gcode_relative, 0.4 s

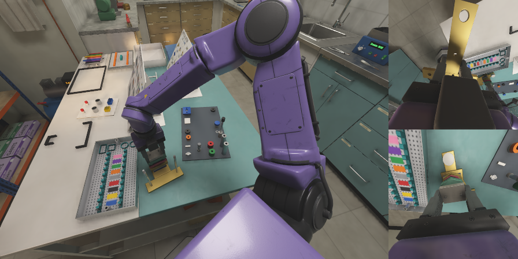R 448 -137 107, 0 0 -100, -17 -99 0, 53. L 521 319 316, 0 0 -100, 51 -86 0, 34. Base. Head -40 49. Camera 111 -50 600, 51 -42 -75, -64 -77 0

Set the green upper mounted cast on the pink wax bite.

T1 G91 G1 X0.5 Y0.0 Z-1.0 A0.0 B0.0 C0.0 S63.5
T2 G91 G1 X0.0 Y0.0 Z0.0 A0.0 B0.0 C0.0 S25.5
